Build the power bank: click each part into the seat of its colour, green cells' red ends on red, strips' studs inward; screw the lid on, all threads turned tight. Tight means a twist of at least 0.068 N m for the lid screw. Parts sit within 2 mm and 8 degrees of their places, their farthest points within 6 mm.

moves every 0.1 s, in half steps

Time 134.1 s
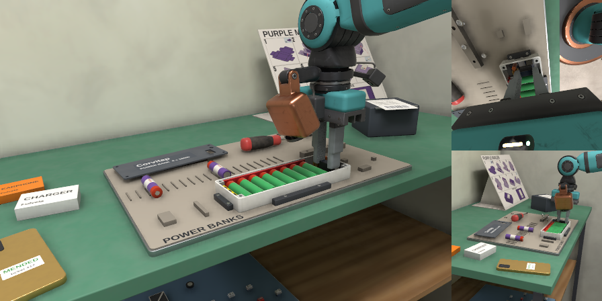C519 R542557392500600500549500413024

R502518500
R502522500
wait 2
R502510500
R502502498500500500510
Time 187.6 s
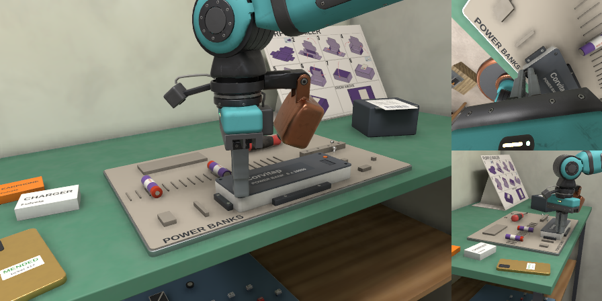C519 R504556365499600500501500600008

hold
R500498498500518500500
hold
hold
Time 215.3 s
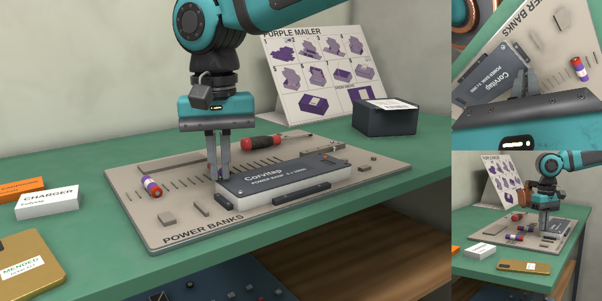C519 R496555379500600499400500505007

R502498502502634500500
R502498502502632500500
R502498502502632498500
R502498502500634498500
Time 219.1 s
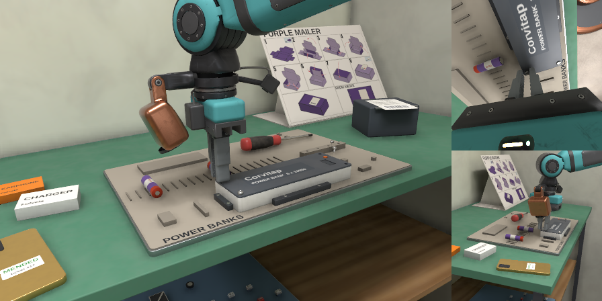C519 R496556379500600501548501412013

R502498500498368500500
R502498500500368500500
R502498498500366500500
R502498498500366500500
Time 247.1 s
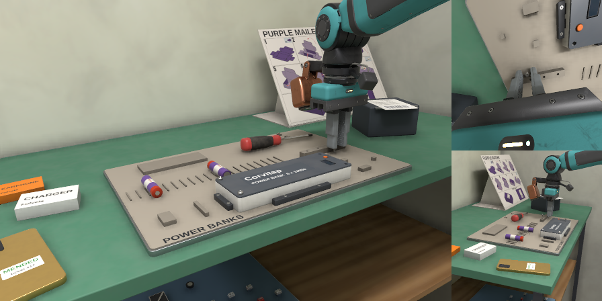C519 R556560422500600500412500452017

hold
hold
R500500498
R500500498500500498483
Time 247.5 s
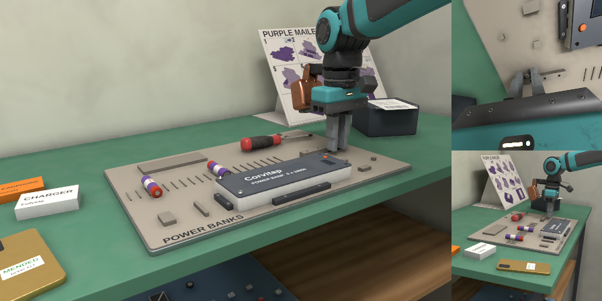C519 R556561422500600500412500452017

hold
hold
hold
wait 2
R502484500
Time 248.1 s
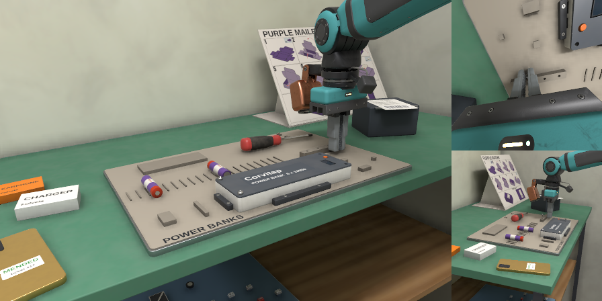C519 R556561422501600500412500452007

R502470500
R502448498
R499438496502494502500
R496444493500476500500
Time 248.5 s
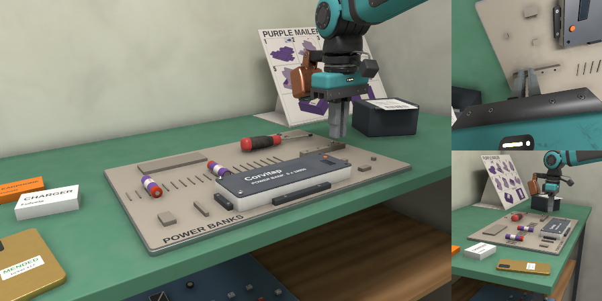C519 R556552422500600500413500451007

R492456489500450500500
R486476482500420500500
R483488479500396500500
R480496473500382500500
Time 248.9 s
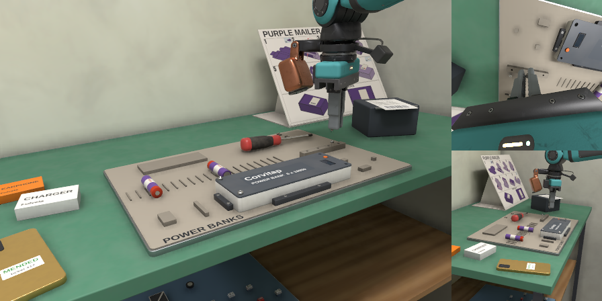C519 R553548419501600501447501415007

R480498473500378500500
R480498473498376500500
R480498473498376500500
R480500473498374500500
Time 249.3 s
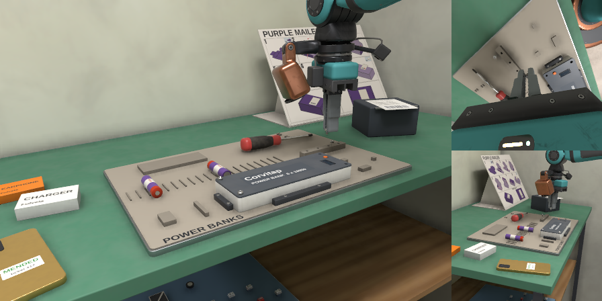C519 R550548415500600500520500402007

R480500473500374500500
R480498473500374500500
R478498474500376500500
R480498473498376500500
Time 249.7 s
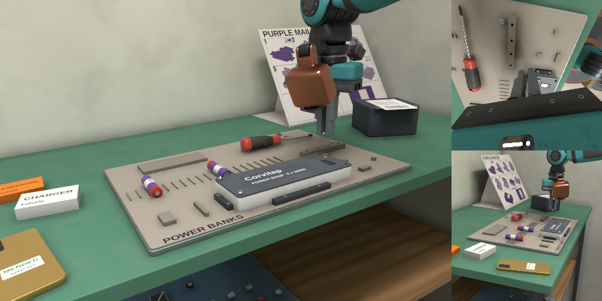C519 R546549411500600501582500443007

R480498473498376500500
R481502475500378500500
R481508477500388500500
R486516480500412500500
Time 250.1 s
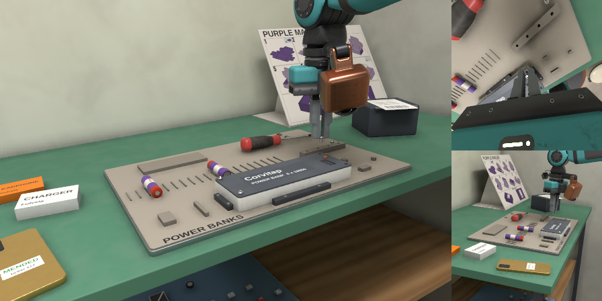C519 R542550407500600500599500512007

R491520486500440500500
R496516493500468500500
R499510496
hold
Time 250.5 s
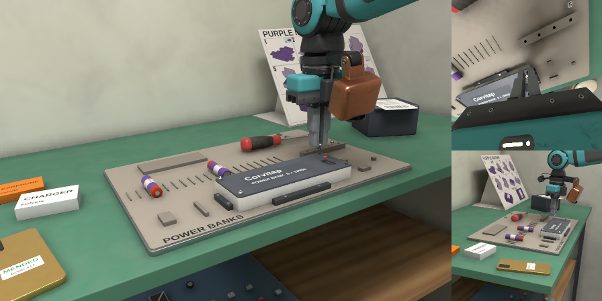C519 R542552405500600500595500531007

hold
hold
R502502498
R502504498500500502500
R502506498
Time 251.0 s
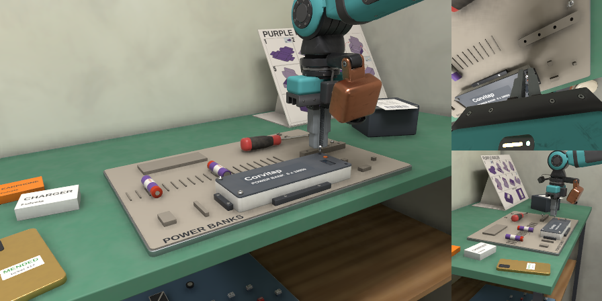C519 R542553405500600500595500531007

R500506500
R500506500
R500506500
R502506498
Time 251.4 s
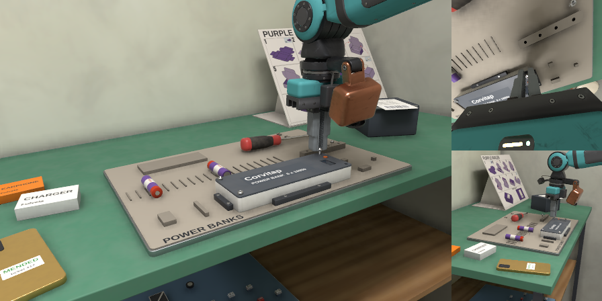C519 R541555406499600500595501531007

R502506498
hold
hold
R504500499500544500500
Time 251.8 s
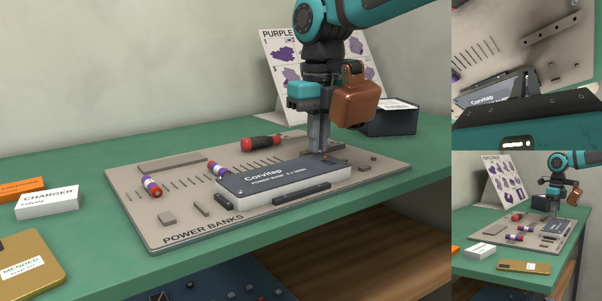C519 R541555405499600500595501530007

R506500499500590500500
R508500498500624500500
R507500496500634500500
R507500494500636500500
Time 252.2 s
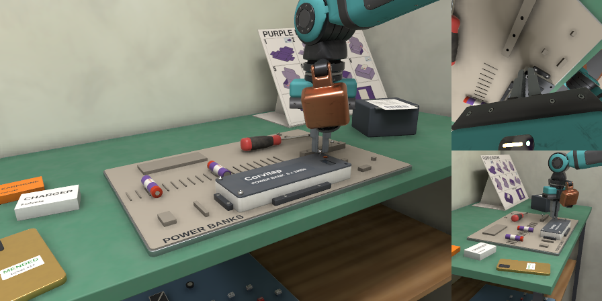C519 R543555405500600501592500461007

R507500494500636500500
R507500493500634500500
R505500493500634500500
R502500491500634500500
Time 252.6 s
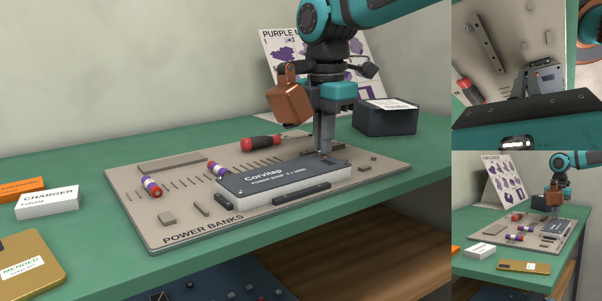C519 R544555404500600500535500406007

R500500492500636502500
R500500492500636502500
R498500492500636502500
R496498493500636500500
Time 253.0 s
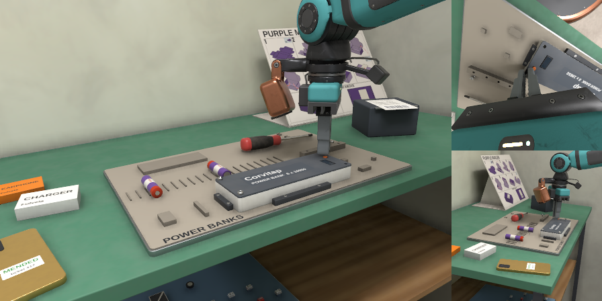C519 R544555403500600500455500411007

R496498493502636500500
R494498493502634500500
R495498495502634500500
R493498497500634500500
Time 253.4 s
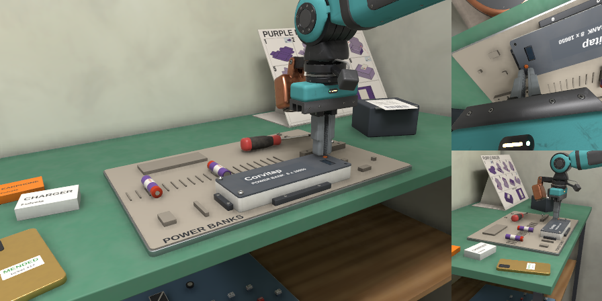C519 R542555402500600500404500472007

R493498497500634500500
R494498499500634500500
R494498501502634500500
R495498503500634500500
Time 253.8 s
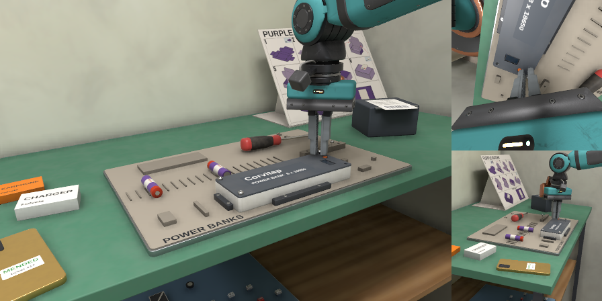C519 R541555402500600500414500551007

R496498503500634500500
R497498505500634500500
R499498506500634498500
R501498506500634498500
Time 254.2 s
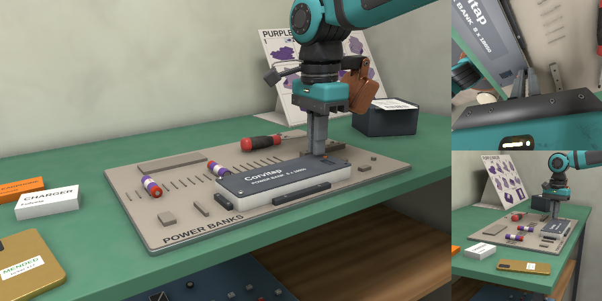C519 R540555403500600500478500598007

R501498506500634500500
R503498505500634500500
R505498505498634500500
R505498505498612500500
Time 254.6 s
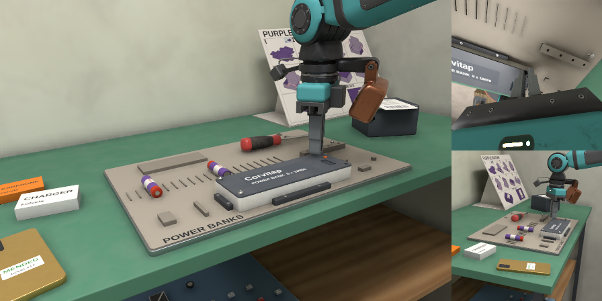C519 R541556405499600500556500583007

R504498501500570500500
hold
hold
hold
hold
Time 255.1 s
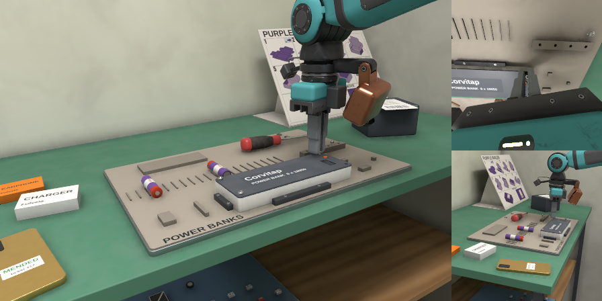C519 R541556405499600500572500570007

R505496495500454500510
R508496490500410498506
R510496490500374498500
R507496493500368500500
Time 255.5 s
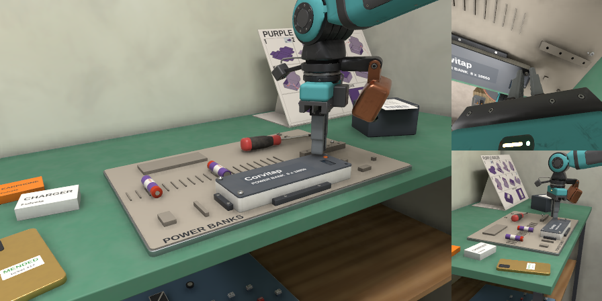C519 R542555404500600500537500593013

R504496497500366500500
R502496498500366500500
R500498498500366500500
R500498498500366500500
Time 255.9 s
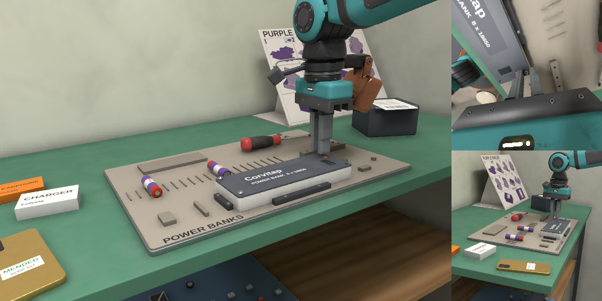C519 R542555404500600499458501591013

R500498500500366500500
R502498500502366502500
R502498500500366502500
R502498498500366502500
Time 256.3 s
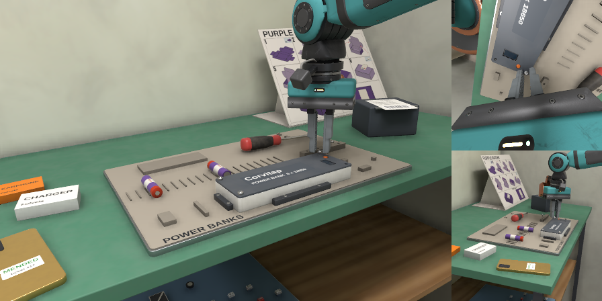C519 R542555404500600500405500531013

R502498498500366500500
R500498498500368500500
R502498498500368500500
R502498500500366500500
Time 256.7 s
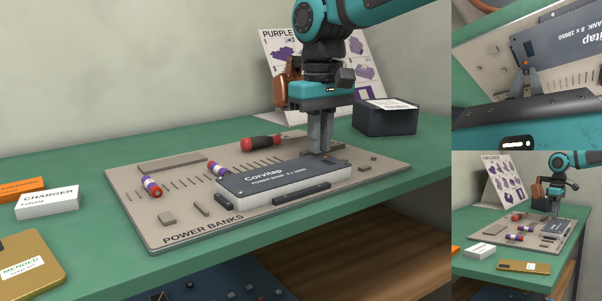C519 R542555404501600500412501452013

R502498500500366502500
R500498500500366502500
R500498498500366500500
R500498498500366500500
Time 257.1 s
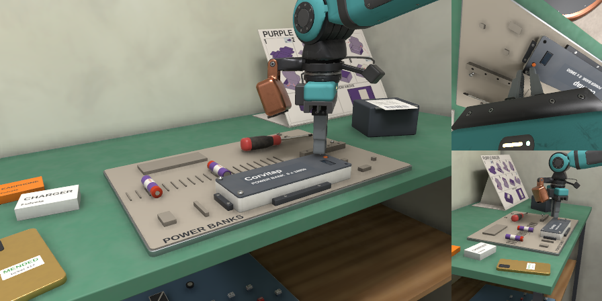C519 R542555404500600500475501403013

R502498498500366500500
R502498498500368500500
R502498498500368500500
R500498498500366500500
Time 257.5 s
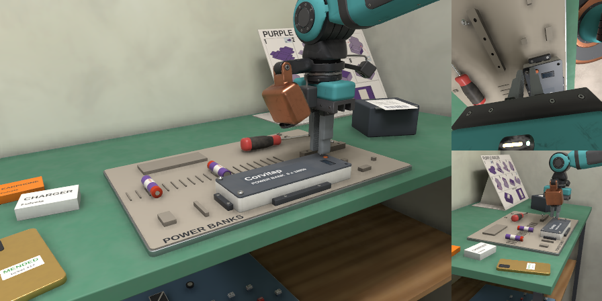C519 R542555404500600501553501415013

R500498500500366500500
R502500500500366500500
R502500500500366500500
R502500498500366500500
